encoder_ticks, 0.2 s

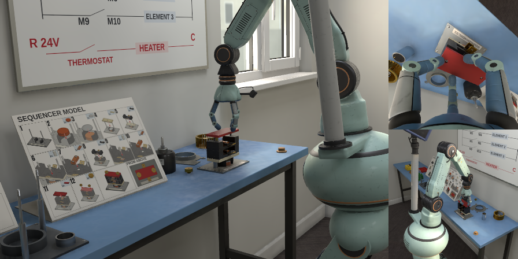R joints -12 9 128 -2 34 -77, 343 78 138, 1 1 -100, 0 100 1, 46, tips 0 -28 145, 29 14 146, -29 14 146. Torso joints 279. Base. Camera -562 1434 445, 60 -77 -19, -79 -61 -4
1911,2155,3508,2027,2436,1176,46,0,-28,145,29,14,146,-29,14,146,279,0,0,2048

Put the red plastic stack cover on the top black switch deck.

1911,2166,3510,2027,2423,1175,31,0,-25,144,19,11,143,-19,11,143,279,0,0,2048
